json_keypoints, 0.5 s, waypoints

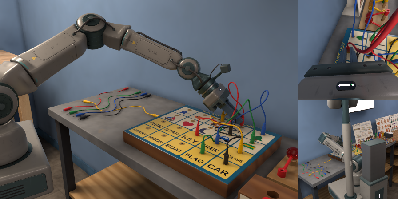R 721 -270 889, 42 -64 -64, -84 -54 -1, 10. Base. Camera 96 -759 1222, 48 81 -34, 86 -51 0
{"arm": {"points": [670.2, -192.5, 966.0, 733.0, -261.6, 889.1, 708.1, -277.6, 888.9]}, "base": [0.0, 0.0, 0.000]}

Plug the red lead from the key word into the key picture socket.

{"arm": {"points": [670.9, -193.1, 956.8, 729.0, -264.2, 878.9, 712.2, -275.0, 878.8]}}
